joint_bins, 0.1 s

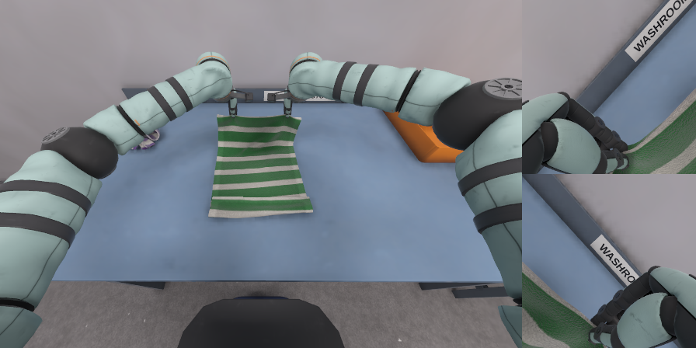R joints 106 40 -89 69 84 -67 81, 715 -90 932, 9 0 -100, 100 0 9, 0, tips 13 32 105, 18 42 105, 3 44 107. L joints 90 36 -58 69 72 -85 77, 714 93 932, 8 0 -100, -100 0 -8, 0, tips 12 -32 105, 18 -42 106, 3 -40 105. Torso joints 173. Base. Head 0 40. Camera 192 0 1279, 60 0 -80, 0 -100 0

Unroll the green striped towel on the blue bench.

124 124 128 121 122 134 126 0 128 128 128 128 128 128 128 128 128 127 124 127 120 122 136 124 0 128 128 128 128 128 128 128 128 128 128 128 128 128 128 128
